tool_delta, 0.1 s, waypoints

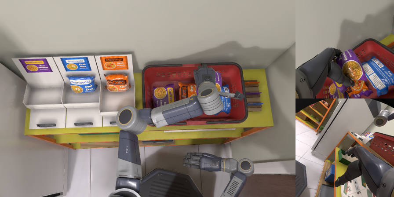R 225 1334 35, -49 87 8, -86 -50 12, 96, tips 15 -12 123, 21 106 124, 4 106 125, -13 107 122, -28 104 102. L 235 1037 347, 7 99 7, -4 8 -100, 81, tips 16 8 124, 21 -88 125, 4 -88 125, -13 -83 121, -28 -85 109. Base. Camera 2061, 0 96 26, 100 0 0

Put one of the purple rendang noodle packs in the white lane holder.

R500500500500501500500t500500500i500500500r500500500 L447496488505492509496t500497501i500501500m500500500r500500500l500500500 B500500501
